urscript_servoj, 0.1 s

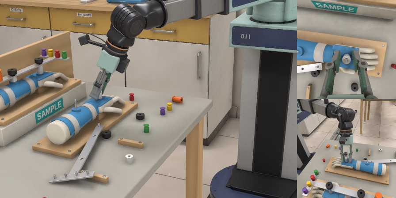R joints 24 87 95 103 -22 -73 -120, 670 -361 72, 8 -43 -90, -98 -18 0, 28. Torso joints 615. Camera 1678 291 516, -84 -41 -37, -43 90 -2
servoj([0.4119, 1.5191, 0.095, 0.103, -0.3877, -1.2796, -2.0916])
rq_move(181)
set_torso([0.615])

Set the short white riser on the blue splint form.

servoj([0.3990, 1.5516, 0.093, 0.101, -0.3872, -1.3144, -2.0920])
